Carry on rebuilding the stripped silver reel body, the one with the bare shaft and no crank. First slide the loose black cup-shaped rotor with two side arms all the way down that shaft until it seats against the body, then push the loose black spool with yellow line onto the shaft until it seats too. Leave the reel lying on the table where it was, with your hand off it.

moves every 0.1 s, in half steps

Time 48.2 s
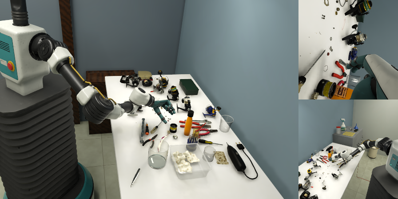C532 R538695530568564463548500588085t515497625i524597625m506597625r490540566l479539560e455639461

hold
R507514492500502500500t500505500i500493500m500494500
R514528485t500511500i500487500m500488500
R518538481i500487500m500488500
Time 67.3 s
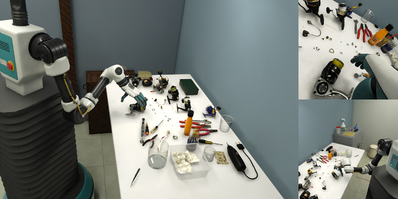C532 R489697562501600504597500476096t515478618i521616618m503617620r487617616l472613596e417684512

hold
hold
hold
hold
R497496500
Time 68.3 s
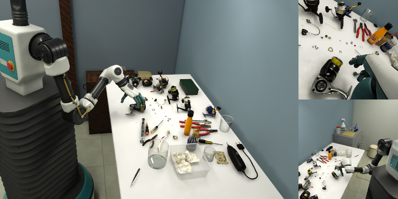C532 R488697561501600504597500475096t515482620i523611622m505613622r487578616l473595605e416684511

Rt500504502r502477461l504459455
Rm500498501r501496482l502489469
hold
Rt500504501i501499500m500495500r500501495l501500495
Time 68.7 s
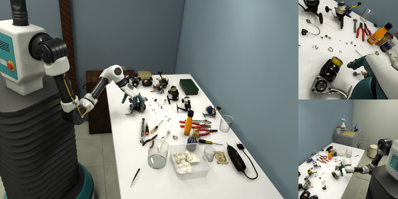C532 R488697561501600503597500475096t515487623i523601626m506607625r490540571l479539563e416684511

R497500500t500512501i501491499m500487500
R495504496t500513501i500492499m500487500
R494508495t500512501i500494499m500487501r500500499
R494508495i500491499m500488500
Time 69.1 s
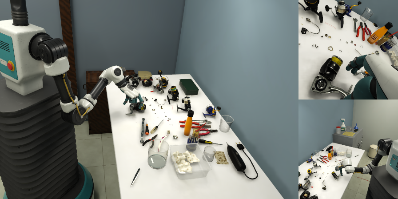C532 R488698561501600503597500476077t515500626i524592625m506592625r490540567l479539560e416684510

R494510495i500488500m500488500
R495510496t500503498i500489500m500488500
R496510498t500507499i500488500m500488500
R498510501t500510500i500489500m500493500
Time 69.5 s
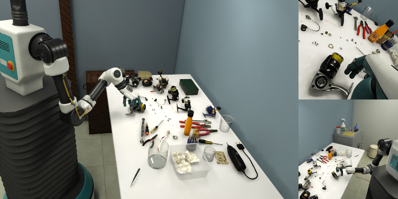C532 R487701560501600504597500475055t515507624i524578626m506576626r490540567l479539560e414685508

R498510501t500511500i500495500m500495500
R498510501t500511500i500497500m500497500
R497510500t500503500m500499500
R497510500t500510498i499492498m500493498r500500498l500501499
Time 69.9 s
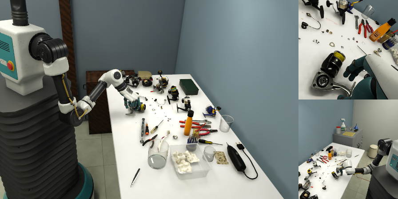C532 R487704560501600503597500476038t515519625i524571625m506571625r490540567l479539560e413685508

R497510500t500502500i500499500m500499500r500500499l500501500
R498510501t501512498i500495499m500495499r500500498l500500499
R498510501t500500501i501503501m500503501r500500501l500500501
R498510501
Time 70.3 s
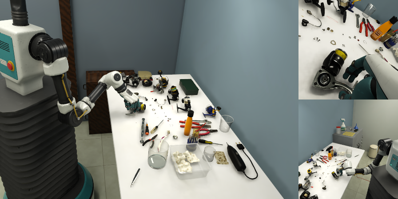C532 R487706560501600503597500475025t516527623i524567625m506567625r490540565l479539559e413685507

R498508501r500500501
R498508501m500501500
R497512500
R497516500
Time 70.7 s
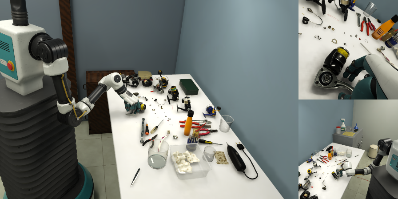C532 R487709560501600503597500476032t515523625i524570625m506571625r490540566l479539560e412685507

R497512500
hold
hold
Rt500505500i500496500m500497500
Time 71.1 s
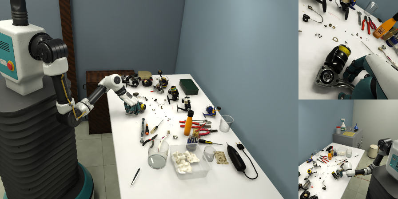C532 R487710560501600504597500476032t515523625i524570625m506570625r490540566l479539560e411685506

Rt500506500i500495500m500495500
Rt500506500i500494500
Rt500506500i500494500m500495500
Rt500506500i500494500m500495500
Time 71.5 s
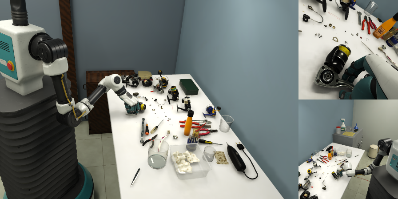C532 R487710560501600504597500476019t516529625i524562626m506564625r490540566l479539560e411685506

Rt499506499i500494500m500495500
Rt499506499i500494500m500495500
Rt500506500i499494500m500495500
R498500501t500499500i499497500m500495500
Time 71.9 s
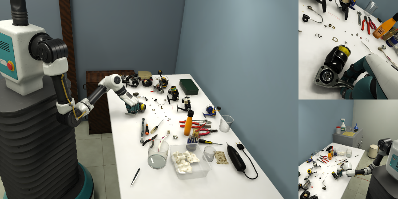C532 R487710560501600504597500475009t515534625i524557626m506559625r490540566l479539560e411685506

Ri499499499m500495500
R498500501498500501500m500495500
Rm500495500
Rt501511497i499494498m500497498r500500499l500500499
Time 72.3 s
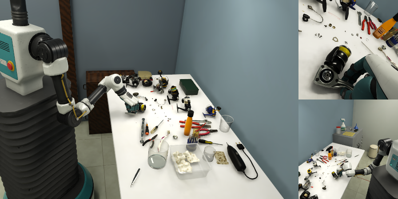C532 R487710560501600503597500476006t515533624i523556625m506552625r490540566l478539560e412685506

Rt503525491i498487496m499492495r500500497l500500497
Rt505535483i497482492m499487491l501500497
Rr500500497
Rt503521489i495488494m500491495r500500497l501501498
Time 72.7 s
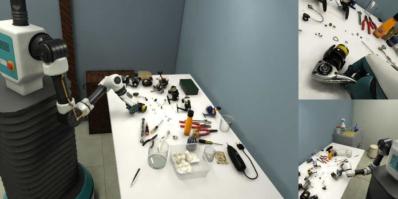C532 R487711560500600503597500476000t516554617i526547622m505543618r490540563l479539557e411685506

Rt501503500i495494498m501500501l501501498
Rt502504499i495492497m501500502r500500497l500500498
Ri496489495l500500498
Rt502503499i496489496r500501497l500500498
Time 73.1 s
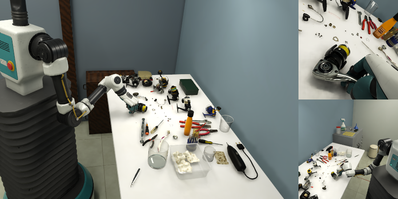C532 R487711560501600503597500475000t514553618i522549624m505540617r490540560l479540554e411685506

Rt502507496i498491496m500502502l500501498
Rt502502499i500494498m501505504r500501497l500501498
Rt503504498i499493497m500504504
R503494500500488500500t503507497i498492496m500502502r500501498l500501499
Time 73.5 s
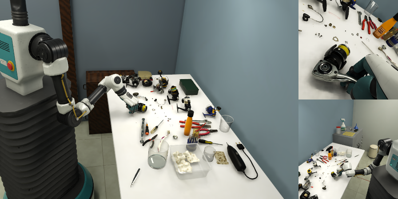C532 R487711560500600503597500476000t515553618i523548624m505540618r490541557l478541552e411685506

R510490497500470500500t502502499i498494497m500504503l500501499
R519490496500456500500t502503499i498493497r499501499
R524492495502448499500t502505498i497492497m500502502r499501499
R528496497502442499500t503509496i496490496m500500501
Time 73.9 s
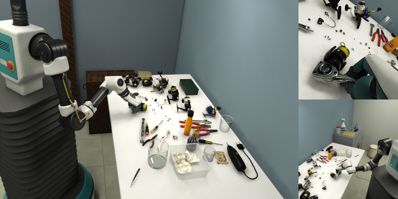C532 R491710559500600503600500501000t515553618i524548624m505540618r490542556l478542551e418683496

R530496500502438499500t503511494i496488494m500499500r500501500
R534494502500436500500t504514492i496486493m500497499
R534494502500436500500t504517489i495485492m500496498
R535494504502436499500t504517489i494487493m500495497
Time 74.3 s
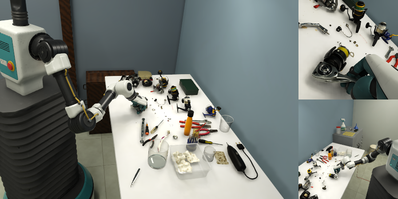C532 R497710559499600502590500543000t515554618i522547624m505539618r490543556l478542551e433672480

R535496507503438500500
R535496507503442500500i496486492
R535496507500444500500t505517490
R535494504502450499500
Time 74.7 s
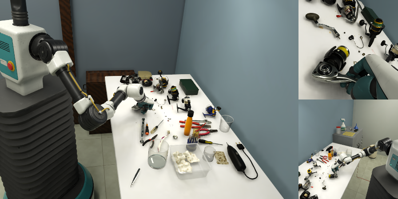C532 R504710560498600501566501575000t515554618i523546623m505539618r490543556l478542551e446659472

R534494505503454500500i496487494
R531494502503460500500
R528496501500464500500i496486493
R527494500500468500500i496484491
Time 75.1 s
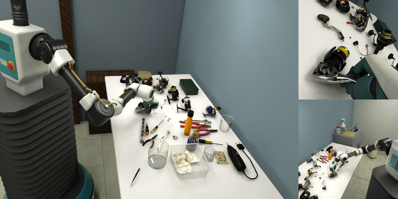C532 R512710560497600501539500592000t514554618i522547624m505539618r490543556l478542551e454653474

R526494498500472500500
R522494496500478500500t505518489i496485492
R516496495500482500500
R510496497
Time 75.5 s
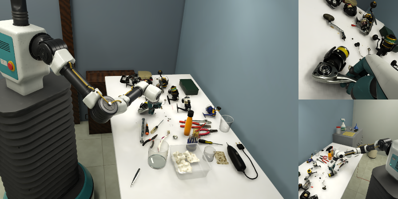C532 R516710559497600500525500597000t514554618i523546623m505539618r490543556l478542551e458652478

R504496499503496500500
hold
hold
Rm499496498
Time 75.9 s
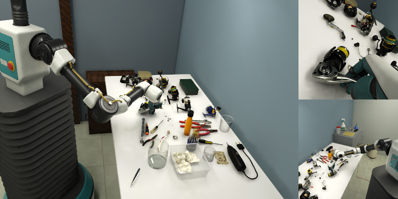C532 R517710559497600501524500597000t515554618i523546624m505539618r490543556l478542551e458652478

R496496501t503512494i497490496m500497499
R494496502t501503499i499498499m500499500
R492496503t499499500i499501500m500501500
Rt499497500i499505501m500504500
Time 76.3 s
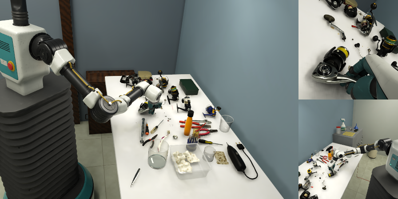C532 R516710560497600501524499597000t515554618i524548624m505540618r490543556l478542551e458652478

Rt499491501i500507500m500510502r500499501l500500501
Rt500470505i502523501m500529506r500497504l500498504
R498496501t500461506i501520501m500532507r500498505l501497504
Rt500453506i501516502m500533509r500498509l501499503
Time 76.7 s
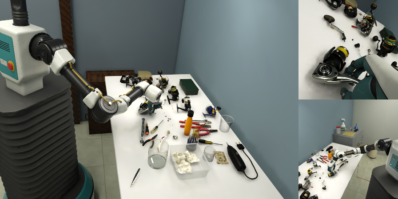C532 R516710560497600501524499597027t515525623i525568625m505567623r490541560l478540555e458652478

Rt499486502i499505500m501512503l500500502
Rt500503501m501501502r500501504l500500502
R497492500i499502500r500501502
R497482500l500500502
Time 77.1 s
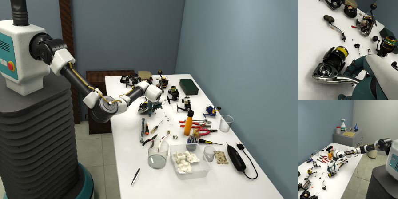C532 R516709560497600501524499597036t515521624i524571625m506572626r490541566l478540557e458652478

R497464500
R498440501t500501500l500500502
R498422504r500500499l501500501
R499414508
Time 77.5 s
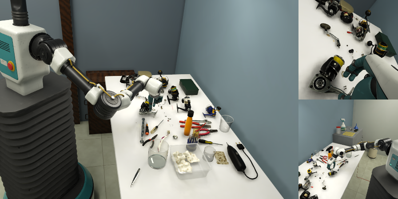C532 R516698560497600501524499597035t515522624i524571625m506572626r490541566l478540559e462644475

R498418511l501499501
R500434513
R498454511
R498474507
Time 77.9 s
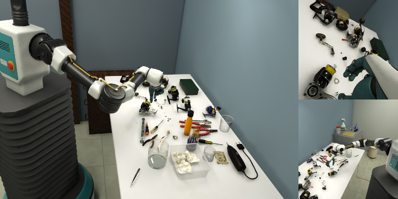C532 R516686562497600501524500597035t515522624i524571625m506572626r490541566l479539560e466634473

hold
hold
hold
hold
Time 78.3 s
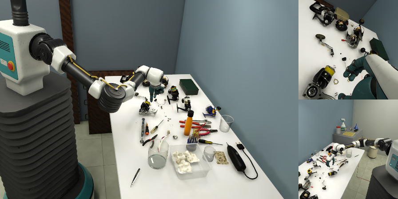C532 R516686563497600501524499597035t515522624i524571625m506572626r490541566l479539560e467634473

hold
hold
hold
hold
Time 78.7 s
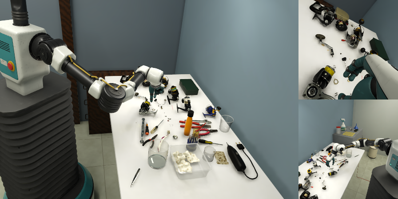C532 R516686563497600501524499597035t515522624i524571625m506572626r490541566l479539560e467634473

done
